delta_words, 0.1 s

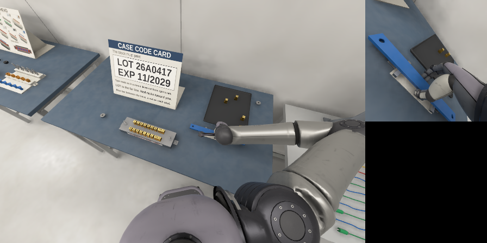R 173 617 302, -1 100 0, 34 0 94, 31, tips 13 17 105, 20 61 105, 5 60 105, -8 34 55. Base. Head -10 59. Camera 641, 0 86 52, 100 0 0

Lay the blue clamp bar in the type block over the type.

R right 0 close 8t500504500i500495500m500495500r500500500 B500500500
